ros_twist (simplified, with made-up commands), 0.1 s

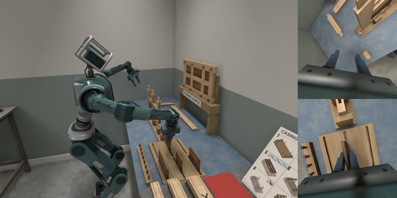R 479 -336 90, 0 31 -95, 100 -1 0, 15. L 407 399 288, 41 10 -91, -74 -55 -39, 50. Base. Camera 164 -1221 692, 20 92 -33, 97 -23 -3

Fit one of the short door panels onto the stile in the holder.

right_twist: {linear: {x: -0.002, y: 0.000, z: 0.056}, angular: {x: 0.00, y: 0.00, z: 0.00}}
right_gripper: {position: 0.000}
left_twist: {linear: {x: 0.000, y: 0.000, z: 0.000}, angular: {x: 0.00, y: 0.00, z: 0.00}}
left_gripper: {position: 0.050}
cmd_vel: {linear: {x: 0.000, y: 0.000}, angular: {z: 0.00}}
